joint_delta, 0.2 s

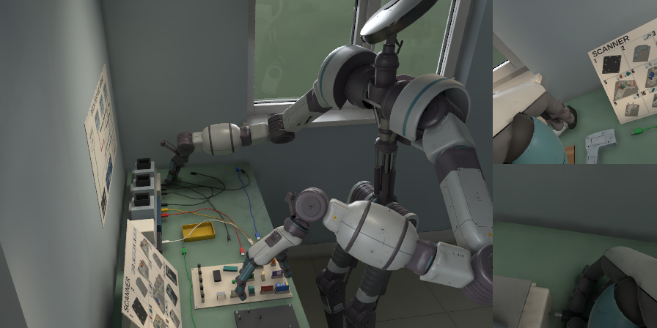R joints 10 44 11 67 24 -69 109, 518 -821 741, 47 14 -87, -43 -82 -37, 0, tips 26 44 133, 31 70 135, 9 55 79. L joints 42 57 -38 123 41 -81 48, 604 274 1052, 0 0 -100, -100 0 0, 119, tips 21 14 152, 30 -130 154, 6 -130 154. Torso joints 569. Base. Camera 1069 1058 1911, -40 -78 -49, -89 46 1

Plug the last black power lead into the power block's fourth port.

R514499495488496505497500t501517491i499484490m500500500 L500500500500500500500500t500500500 B500500500
